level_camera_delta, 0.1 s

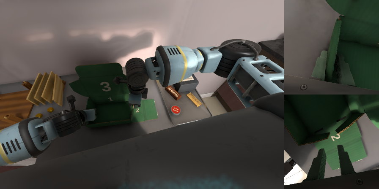R -28 452 257, -5 100 1, 11 0 99, 24. L -280 527 251, -9 79 60, 99 2 13, 19. Base. Head -14 56. Camera 1355, 0 82 57, 100 0 0

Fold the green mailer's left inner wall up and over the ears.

R522503496500531499491 L498518499500500500491 B500500500
